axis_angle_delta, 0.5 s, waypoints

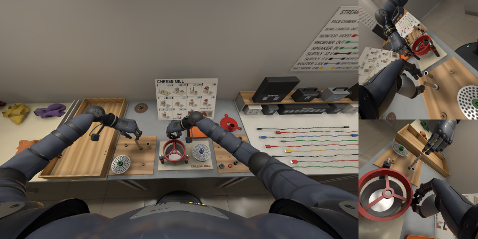R 472 31 964, 3 2 -100, 16 99 2, 17, tips 15 29 124, 24 62 125, 7 60 125, -10 43 56, -22 42 51. L 440 251 1017, 0 0 -100, -4 100 0, 22, tips 15 -29 124, 23 -65 126, 6 -65 126, -10 -40 66, -22 -39 60. Base. Head 0 54. Camera 123 0 1624, 58 0 -81, 0 -100 0

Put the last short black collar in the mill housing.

right position: 0.0 -0.1 0.6; rotation: -0.73 0.68 0.00 0.3; gripper: 2.8; thumb: 0.0 -0.4 0.0; index: 0.0 0.5 0.0; middle: 0.0 0.8 0.0; ring: 0.0 -0.3 0.5; little: 0.1 -0.2 0.7
left position: 0.0 0.0 0.0; thumb: 0.0 0.0 0.0; index: 0.1 0.0 0.0; middle: 0.0 0.0 0.0; ring: 0.0 0.0 0.0; little: 0.0 0.0 0.1
base: 0.0 0.0 0.0
